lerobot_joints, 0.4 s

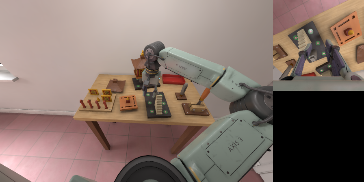R joints 47 107 -76 113 -69 96 -106, 646 89 145, 0 0 -100, 10 100 0, 43. Torso joints 611. Base. Camera 234 27 546, 69 24 -68, 33 -94 0
{"j1.pos": 47.4, "j2.pos": 106.7, "j3.pos": -76.1, "j4.pos": 112.6, "j5.pos": -69.4, "j6.pos": 96.0, "j7.pos": -106.1, "grip.pos": 36, "t1.pos": 611.5, "forward.pos": 0.0, "left.pos": 0.0, "turn_left.pos": 0.0}

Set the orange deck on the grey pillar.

{"j1.pos": 34.5, "j2.pos": 109.5, "j3.pos": -82.1, "j4.pos": 110.9, "j5.pos": -68.9, "j6.pos": 90.1, "j7.pos": -57.4, "grip.pos": 36, "t1.pos": 612.9, "forward.pos": -0.1, "left.pos": -0.1, "turn_left.pos": 0.0}
